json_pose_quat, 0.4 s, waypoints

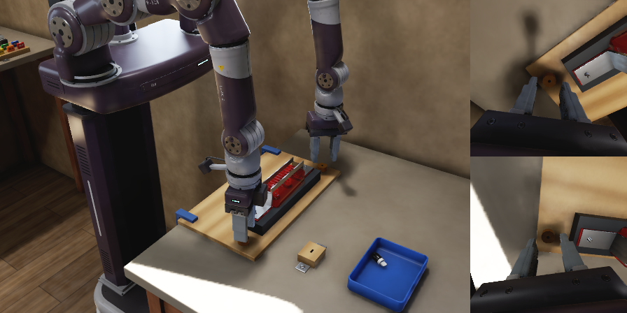R 429 -143 57, -1 0 -100, -31 95 1, 40. L 428 208 59, -2 0 -100, -72 -69 2, 40. Base. Camera 903 -773 723, -52 67 -53, 80 60 -3
{"right": {"position": [0.429, -0.143, 0.057], "rotation": [0.005, 0.156, -0.988, -0.003], "gripper": 0.040}, "left": {"position": [0.428, 0.208, 0.059], "rotation": [0.005, 0.921, -0.391, -0.009], "gripper": 0.040}, "base": [0.000, 0.000, 0.000]}

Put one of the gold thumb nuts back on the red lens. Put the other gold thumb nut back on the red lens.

{"right": {"position": [0.427, -0.144, 0.031], "rotation": [0.002, 0.156, -0.988, -0.001], "gripper": 0.033}, "left": {"position": [0.428, 0.207, 0.033], "rotation": [0.003, 0.922, -0.387, -0.009], "gripper": 0.032}}
